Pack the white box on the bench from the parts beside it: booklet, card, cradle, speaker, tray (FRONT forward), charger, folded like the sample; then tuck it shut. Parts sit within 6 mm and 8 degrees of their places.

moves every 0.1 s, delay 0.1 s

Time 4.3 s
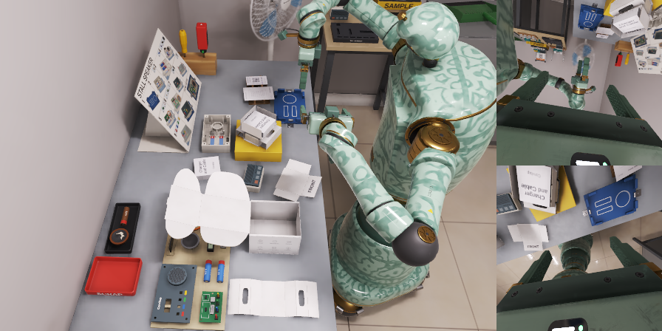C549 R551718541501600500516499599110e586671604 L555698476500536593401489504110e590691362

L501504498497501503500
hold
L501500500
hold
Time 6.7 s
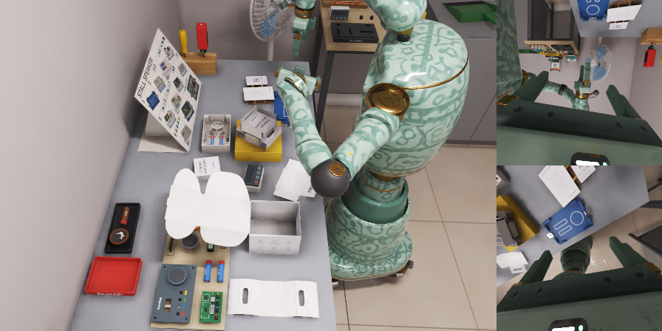C549 R552721590499600500535500594093e601672643 L543700524521540589405486528110e551691406

R471541499501487508500
R468545499501485510500
R467546499502484511500
R467545499502485510500
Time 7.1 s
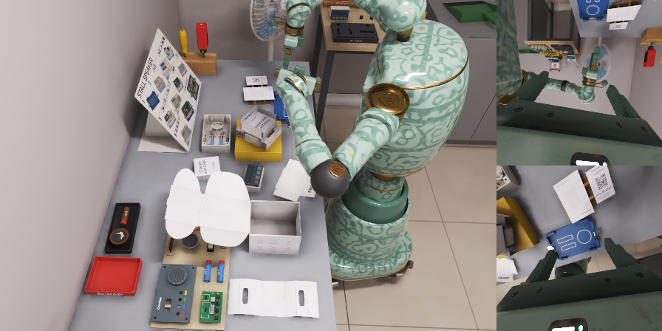C549 R539738589487599500515502599091e596681642 L543700524521540589405486528110e551691406

R469543499501486509500
R475536499501488508500
R482526499501491507500
R490513499501495504500
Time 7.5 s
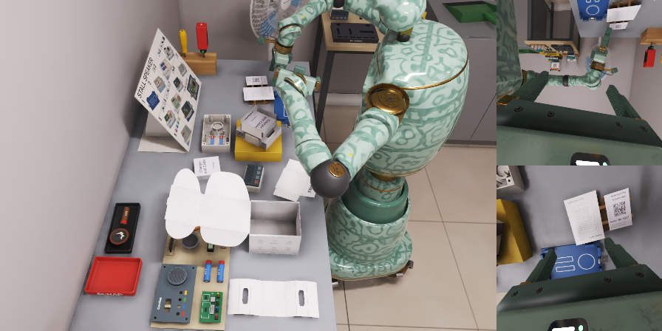C549 R527756588475597498495500600091e592693640 L543700524521540589405486528110e551691406

R496504500500498502500
hold
hold
R501500500
